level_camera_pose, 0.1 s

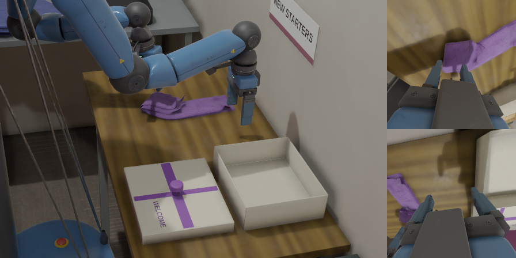R 165 926 1485, 0 100 0, 30 0 -95, 94. L -85 973 1682, 18 98 -7, 90 -19 -38, 47. Base. Camera 1842, 2 56 83, 100 -4 0
R541732621500600500530500405094 L479743671518598493590481462047 B500500500

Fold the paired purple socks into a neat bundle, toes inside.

R542732621 L479744671518598492591481462047
